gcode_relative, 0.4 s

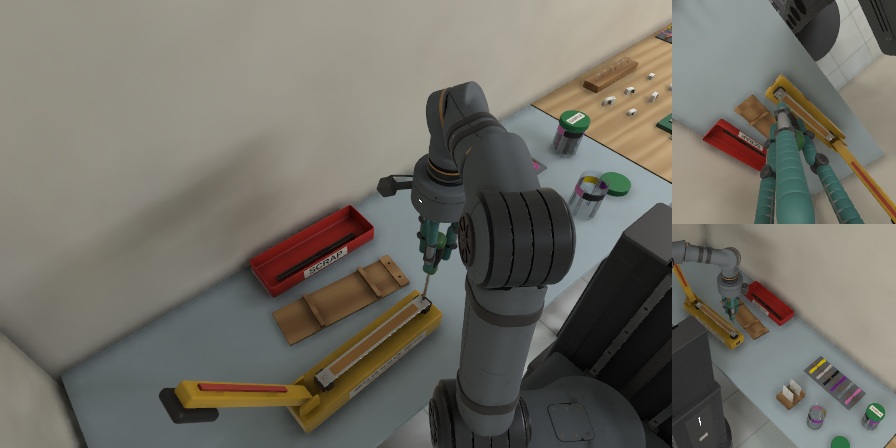R 14 -341 233, 0 0 -100, 4 100 0, 31. Base. Camera 452 -4 924, -38 -54 -75, -80 60 -4

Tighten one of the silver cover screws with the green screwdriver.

G91 G1 X-0.9 Y-1.3 Z-0.1 A-0.1 B0.1 C51.6 S19.7
